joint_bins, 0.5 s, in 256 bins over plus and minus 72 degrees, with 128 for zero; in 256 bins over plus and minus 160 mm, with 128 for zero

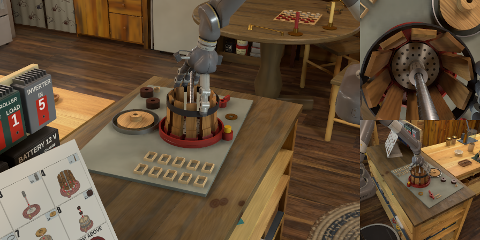R joints -37 37 -38 110 35 41 6, 619 70 147, 19 7 -98, 67 -74 8, 152, tips 0 -99 173, 30 90 178, 0 95 176, -30 91 177. Torso joints 841. Base. Camera 78 1393 806, 36 -81 -46, -91 -41 1

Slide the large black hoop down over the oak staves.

135 128 133 127 135 132 117 255 128 128 128 128 128 128 128 128 128 128 128 128 128 128 128 128
